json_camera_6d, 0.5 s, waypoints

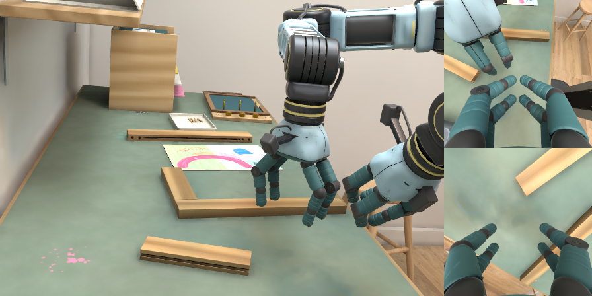R 106 86 779, -9 95 31, -76 -27 60, 67, tips 19 -41 131, 19 42 131, -19 42 131, -19 -42 131. L 199 82 704, -28 52 81, 94 -1 33, 4, tips 19 10 131, 19 -10 131, -19 -10 131, -19 9 131. Base. Camera 396, 10 -95 -31
{"right": {"position": [0.106, 0.086, 0.779], "rotation": [-0.648, 0.187, -0.738, -0.757, -0.267, 0.597], "gripper": 0.067, "thumb": [0.019, -0.041, 0.131], "index": [0.019, 0.042, 0.131], "middle": [-0.019, 0.042, 0.131], "ring": [-0.019, -0.042, 0.131]}, "left": {"position": [0.199, 0.082, 0.704], "rotation": [-0.181, -0.857, 0.483, 0.943, -0.011, 0.332], "gripper": 0.004, "thumb": [0.019, 0.010, 0.131], "index": [0.019, -0.010, 0.131], "middle": [-0.019, -0.010, 0.131], "ring": [-0.019, 0.009, 0.131]}, "base": [0.000, 0.000, 0.000]}

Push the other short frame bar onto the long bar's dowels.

{"right": {"position": [-0.018, 0.106, 0.741], "rotation": [-0.995, -0.102, -0.018, 0.015, -0.311, 0.950], "gripper": 0.058, "thumb": [0.019, -0.039, 0.131], "index": [0.019, 0.039, 0.131], "middle": [-0.019, 0.039, 0.131], "ring": [-0.019, -0.040, 0.131]}, "left": {"position": [0.200, 0.082, 0.704], "rotation": [-0.181, -0.857, 0.482, 0.943, -0.012, 0.332], "gripper": 0.004, "thumb": [0.019, 0.010, 0.131], "index": [0.019, -0.010, 0.132], "middle": [-0.019, -0.010, 0.131], "ring": [-0.019, 0.010, 0.131]}, "base": [0.000, 0.001, 0.000]}
